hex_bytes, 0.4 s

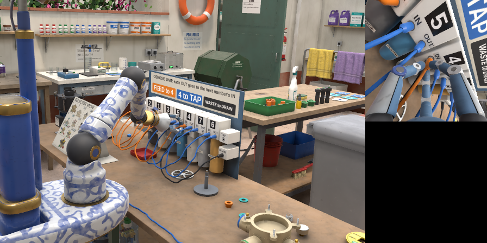R 2 536 1880, 74 34 58, 66 -47 -58, 11, tips 0 -11 147, 13 8 147, -12 7 147. Base. Camera 741, 1 26 97, 100 -4 0

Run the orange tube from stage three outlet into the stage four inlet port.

83282380A800800800FFF8008A67A672E7807928CE790783800800800
